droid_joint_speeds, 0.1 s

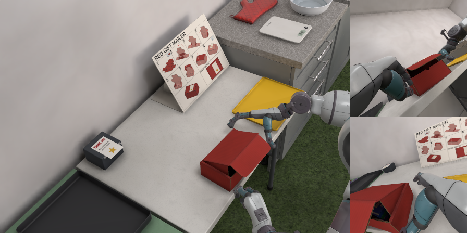R joints 2 29 -11 110 57 -39 27, 538 -139 51, 7 77 -64, 100 -9 0, 119, tips 21 -45 130, 30 160 130, 5 160 132. L joints 14 60 -67 116 -103 -46 136, 415 141 65, 71 -41 -57, -50 29 -82, 6, tips 21 -45 153, 30 -71 154, 6 -71 155. Torso joints 540. Base. Camera 22 942 1338, 46 -56 -69, -81 -58 -8

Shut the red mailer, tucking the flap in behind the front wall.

[0.04, -0.16, -0.11, -0.07, -0.19, 0.03, 0.03, 0.00, 0.000, 0.000, 0.000, 0.000, 0.000, 0.000, 0.000, 0.000, 0.000, 0.00, 0.00, 0.00, 0.00, 0.00, 0.00, 0.00, 0.95, 0.000, 0.000, 0.000, 0.000, 0.000, 0.000, 0.000, 0.000, 0.000, 0.000, 0.000, 0.000, 0.00]
